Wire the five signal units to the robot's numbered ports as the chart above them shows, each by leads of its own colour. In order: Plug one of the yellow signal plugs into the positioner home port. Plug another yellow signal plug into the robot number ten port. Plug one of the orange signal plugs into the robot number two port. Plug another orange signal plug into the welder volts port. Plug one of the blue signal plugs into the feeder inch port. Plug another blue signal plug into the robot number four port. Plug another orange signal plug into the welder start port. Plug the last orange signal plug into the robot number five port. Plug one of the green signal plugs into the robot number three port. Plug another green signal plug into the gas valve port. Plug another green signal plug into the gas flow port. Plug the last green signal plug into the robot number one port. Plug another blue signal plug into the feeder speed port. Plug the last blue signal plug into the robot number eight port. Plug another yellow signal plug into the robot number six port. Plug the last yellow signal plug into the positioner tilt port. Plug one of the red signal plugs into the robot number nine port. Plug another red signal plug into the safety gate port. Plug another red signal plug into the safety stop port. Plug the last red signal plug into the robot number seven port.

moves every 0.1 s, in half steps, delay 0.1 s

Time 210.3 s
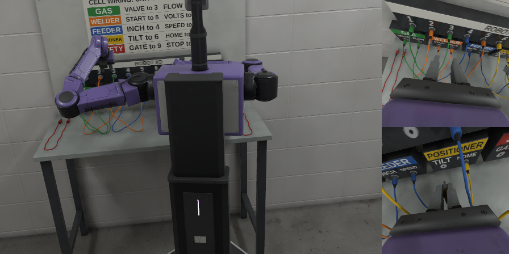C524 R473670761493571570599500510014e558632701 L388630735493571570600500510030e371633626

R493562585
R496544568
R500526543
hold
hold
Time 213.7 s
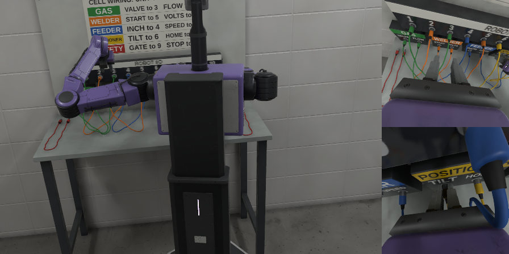C524 R471679778492571570599500512029e549638699 L387630735493571570600500510030e371633626

hold
R501496494
R502488479
R505478460
R508470444
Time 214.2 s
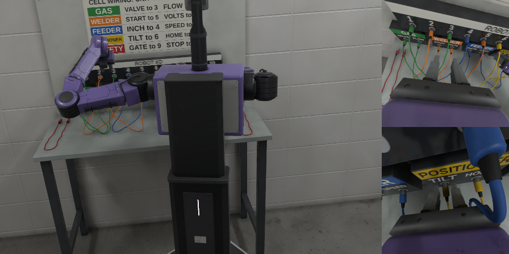C524 R471679777492571570599500512029e550637699 L387630735493571570600500510030e371633626

R508466431e540484507
R509464425500500500500
R510458419 L511500502500498502500
R510444411 L525500506
R514436410 L557500510
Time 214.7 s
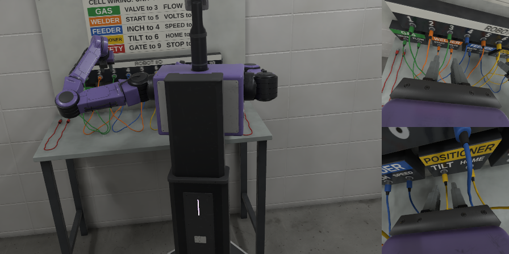C524 R473671763491571570599501512029e559632701 L388630735493571570599500510030e371633627

R515436416 L590500516500498500500
R522442429 L618502521
R532448443 L637502526500496500500
R545454455 L643502527
R559458467 L645502528500496500500
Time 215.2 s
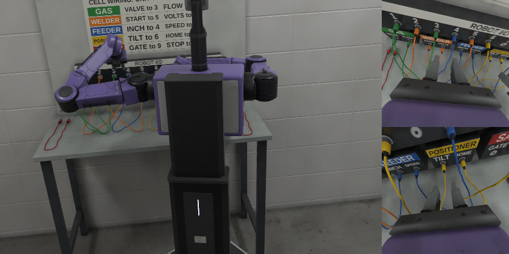C524 R476660749491571570599501512029e564625701 L404630738491571570599500512030e368629637

R573462476 L647502526
R585466484 L647502526500498500500
R599470494 L647502526500498500500
R614470503 L647502528e558460660
R630472511 L647502528500496500500e576462659
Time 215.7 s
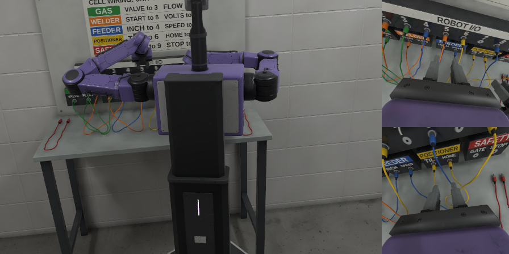C524 R492652744491571570599501512029e583620698 L436631744489571570599501514030e373619671

R641472513 L647502526
R647472516 L647500526
R649472515 L647500526502498500500
R647472516e615516420 L647500526502498500500
R647472514e606518413 L647502526
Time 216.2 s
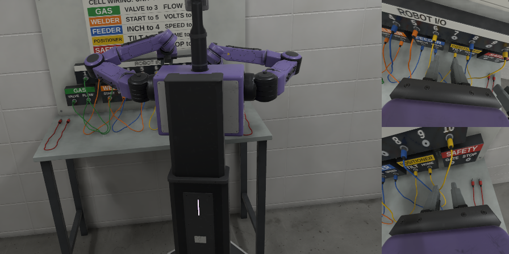C524 R519647747491571570599501512029e607622686 L465631750488571569599501516030e393610698

R647474514e595520409 L645504526500498500500
R647474516e588512403 L645502526500498500500
R647474516e576506403 L645502526502496500500
R645472516e567506402 L645502526
R645472514 L645502526502498498500
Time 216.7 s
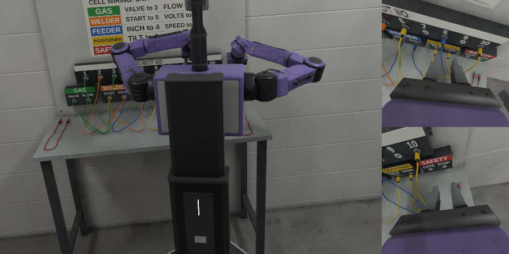C524 R548642750491571570599501512029e624625668 L493632755486571569598501519030e421604712

R647472514 L645502526
R647472516 L643502527500498498500
R647472516 L639502525
R645472516 L626506524
R645472516 L610510521502500500500
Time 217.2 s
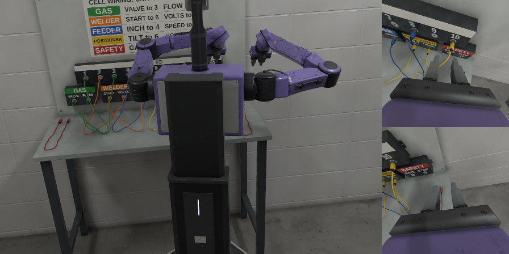C524 R574637753491571570599500512029e631625654 L519632760484571569598501521030e444603714

R643472516 L591518518502500500500
R640472519 L576528517
R620476521 L566538514
R592482524 L557546514500500498500
R557490520 L547554512
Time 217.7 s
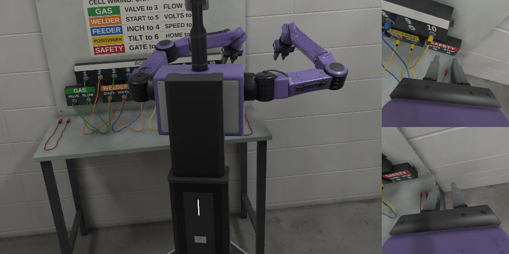C524 R604631757491571570599501512029e634623644 L539637763484571569598501522030e467608711

L537564512e540552495
R509498506 L526576507e528552499
R502498502 L520586507e516558501
L511602504502500500500
L507618503
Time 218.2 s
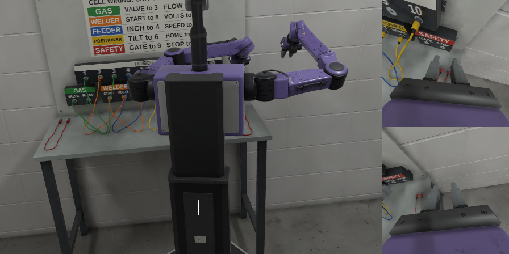C524 R609630759491571570599500512029e633623645 L546651765484571569597501523030e473618710

L502632500
L500640500
L500644498
L498644500
L500630498
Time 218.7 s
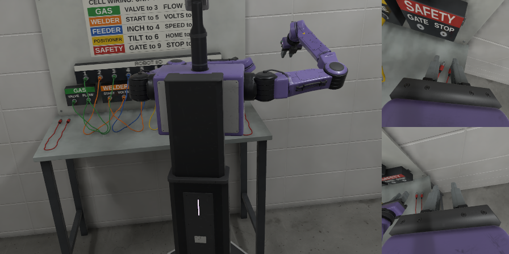C524 R609630759491571570599500512029e633623645 L547677765483571569597501523030e474633709

L500604498
L500570498
hold
hold
L500504500
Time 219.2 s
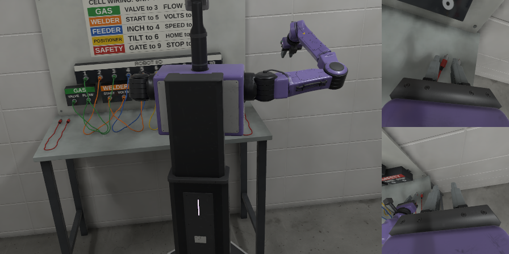C524 R609630759491571570599500512029e633623645 L547694765483571569597501523030e475641707

hold
hold
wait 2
L498506502
L497514507500502498500
L496528513500504498500
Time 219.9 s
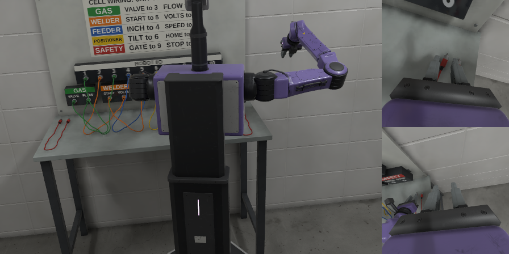C524 R609630759491571570599500512029e633623645 L547695765484571569597500522030e475641707

L493536520
L495536519500504500500
L497530515500504500500
L498518509
L499510504
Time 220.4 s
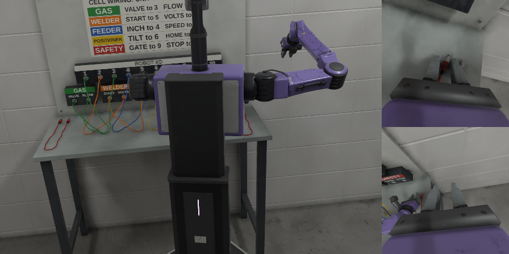C524 R609630759491571570599500512029e633623645 L546701768486571569598500520030e475645707

hold
L500502500500500500470
L500500500
hold
hold
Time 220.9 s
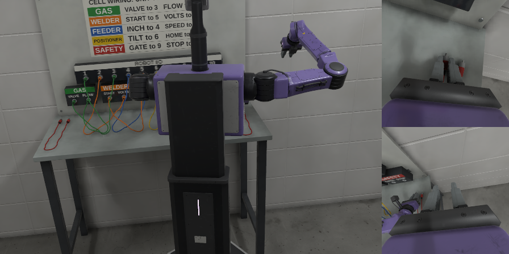C524 R609630759491571570599500512029e633623645 L546702768486571569598500520015e475645706

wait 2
L501484492
L503464483
L505430473
L507400462
L505378458e486434521
Re500506502 L505366458
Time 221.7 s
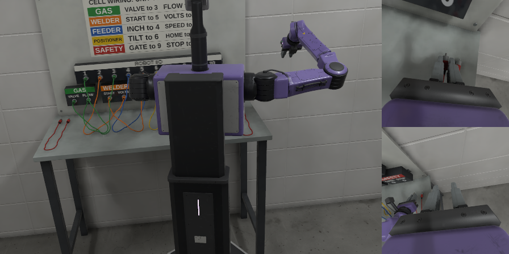C524 R609630759491571570599500512029e633623645 L547691764487571569598500519015e472638710

L503360459
L503360461500496500500
L501368463
L500380465
L494394469
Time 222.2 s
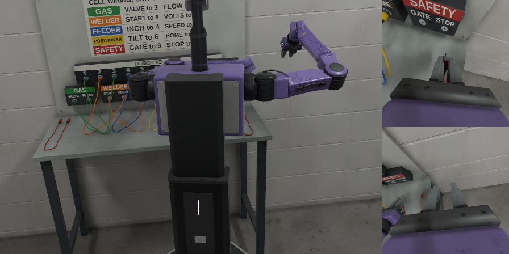C524 R609630759491571570599500512029e633624645 L547665757486571569598499520015e471622711

L487408472
L477422476
L469432477498500502500
L460442481498502502500
L452452480
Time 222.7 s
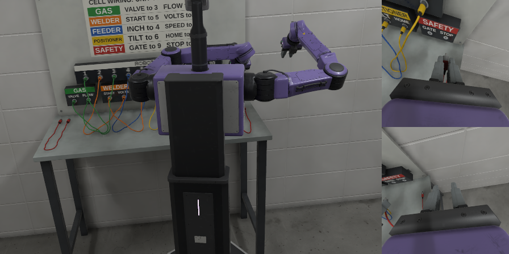C524 R609630759491571570599500512029e633624645 L544648751486571569598500521015e467611711

L440460483500504500500
L430468484500504500500
L418476485500504500500
L410484488500506500500
L402492489500506500500
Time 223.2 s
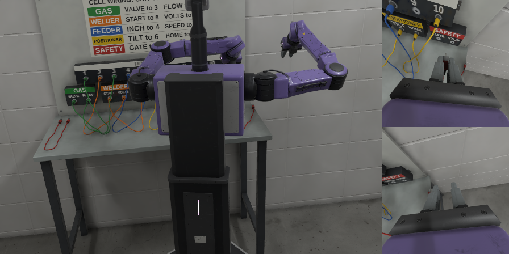C524 R609630759491571570599500512029e633624645 L531641748488571570598500518015e452606714

L397498494498506500500
L400502500498506502500
L408504509
L420508517500504502500
L430508527500504500500
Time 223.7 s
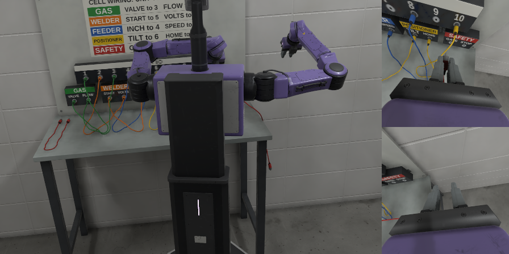C524 R609630759491571570599500512029e633624645 L512640748491571570599500513015e432607715

L440510539500504500500e434532496
L451510552
L464514570
L475516584
L482524599
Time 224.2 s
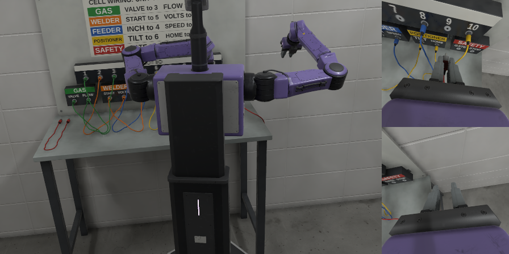C524 R609630759491571570599500512029e633624645 L502642755492571570599500511015e423612714

L485528606
L487532596
L491530575
L496522543
L498512521
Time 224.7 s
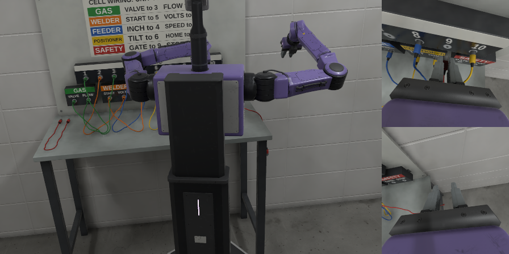C524 R609630759492571570599500512029e633624645 L499648775492571570599500511015e423619715

hold
hold
hold
L500500500
hold
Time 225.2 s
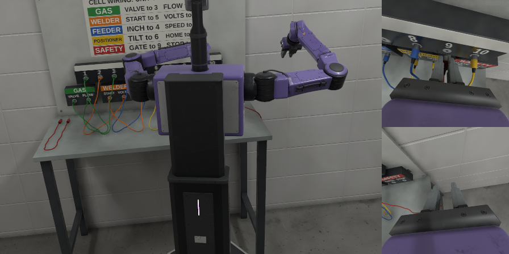C524 R609630759491571570599500512029e633624645 L499649777492571570599500511015e423620715

hold
hold
hold
hold
hold
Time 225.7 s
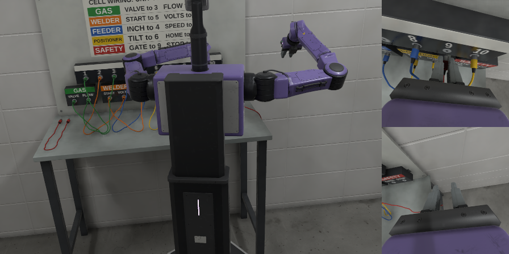C524 R609630759491571570599500512029e633624645 L499649777492571570599500511015e423620716

hold
hold
hold
hold
hold
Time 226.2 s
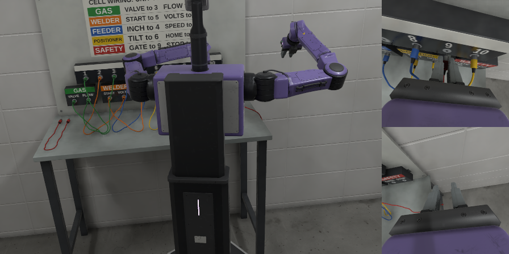C524 R609630759491571570599500512029e633624645 L499649777492571570599500511015e423620716

hold
hold
hold
hold
hold
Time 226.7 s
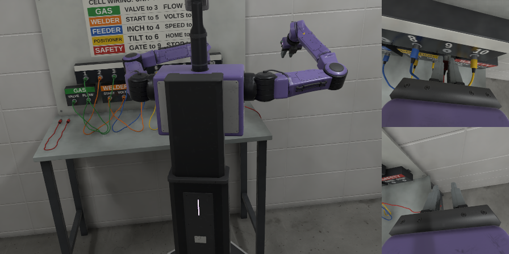C524 R609630759491571570599500512029e633624645 L499649777492571570599500511015e423620716

hold
hold
hold
hold
hold
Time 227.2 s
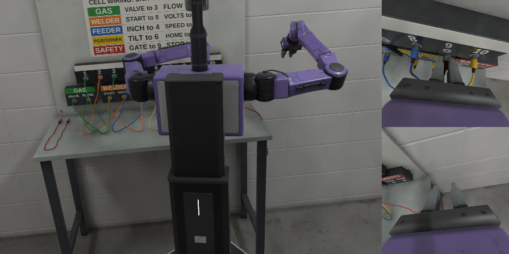C524 R609630759491571570599500512029e633624645 L499649777492571570599500511015e423620716

hold
hold
hold
hold
hold
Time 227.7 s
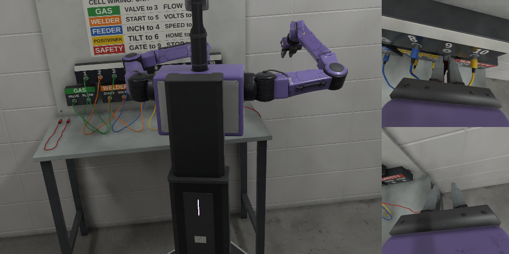C524 R609630759491571570599500512029e633624645 L499649777492571570599500511015e423620716

hold
hold
hold
hold
hold
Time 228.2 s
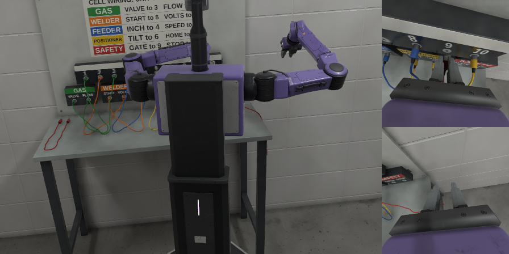C524 R609630759491571570599500512029e633624645 L499649777492571570599500511015e423620716

hold
hold
L500500502498504500500
L501500506498506500500
L500500512
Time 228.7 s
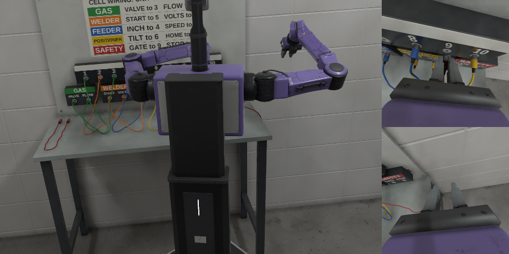C524 R609630759491571570599500512029e633624645 L499649777493571570599500510015e423620715

L499500516
L497500519
L498500521
L498500525
L497500527
